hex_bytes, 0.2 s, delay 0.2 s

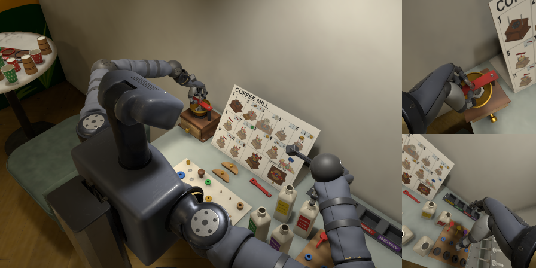R 344 799 590, 0 100 0, 70 0 71, 96, tips 15 -12 123, 21 106 124, 4 106 125, -13 107 122, -28 104 102. L -21 991 1231, 9 97 -24, -73 -9 -67, 10, tips 17 -28 108, 18 -62 108, 7 -45 63, -10 -43 56, -22 -42 51. Base. Camera 1939, -1 70 72, 100 1 0

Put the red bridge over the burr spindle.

8008008008008008000008008008008008008008008008008008008008008008007F18008187F27EE814FFF800800800800800800800800800800800800800800800800800800
